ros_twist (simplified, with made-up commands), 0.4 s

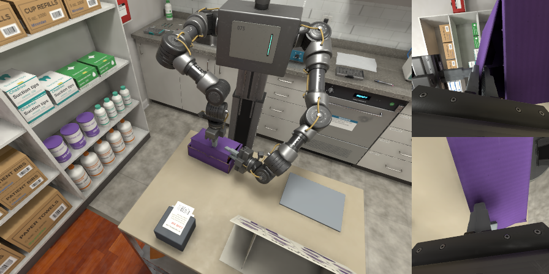R 502 -50 135, 0 0 -100, -99 15 0, 0. L 499 11 110, -38 -92 -9, 33 -5 -94, 8. Base. Camera 1163 141 895, -65 -23 -72, -34 94 1

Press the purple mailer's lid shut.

right_twist: {linear: {x: 0.000, y: 0.000, z: 0.000}, angular: {x: 0.00, y: 0.00, z: 0.00}}
right_gripper: {position: 0.000}
left_twist: {linear: {x: -0.002, y: 0.000, z: 0.001}, angular: {x: 0.02, y: 0.02, z: 0.01}}
left_gripper: {position: 0.022}
cmd_vel: {linear: {x: 0.000, y: 0.000}, angular: {z: 0.000}}
